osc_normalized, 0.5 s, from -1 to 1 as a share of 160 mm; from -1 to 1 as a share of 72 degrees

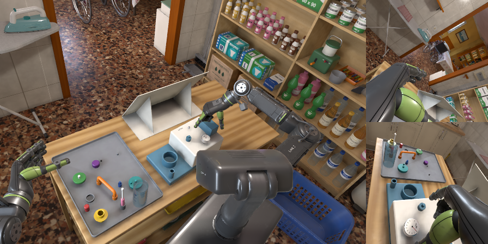R 342 -439 228, -10 10 -99, 71 71 0, 71, tips 15 -12 123, 15 105 124, 6 43 75, -10 40 66, -22 39 59. L 483 161 432, 7 -100 0, -97 -7 25, 96, tips 15 12 123, 21 -106 124, 4 -106 125, -13 -107 122, -28 -104 102. Base. Camera -7 330 1060, 38 -60 -71, -75 -65 15

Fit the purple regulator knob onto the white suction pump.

[0.180, 0.249, 0.007, -0.124, -0.184, -0.008, 0.12, 0.001, 0.103, 0.006, 0.000, -0.099, 0.007, 0.000, 0.000, 0.000, 0.000, 0.000, 0.000, 0.000, 0.000, 0.000, 0.000, 0.000, 0.000, 0.000, 0.000, 0.000, -1.00, 0.000, 0.000, 0.000, 0.000, 0.000, 0.000, 0.000, 0.000, 0.000, 0.000, 0.000, 0.000, 0.000, 0.000, 0.000, 0.000, 0.000, 0.000]
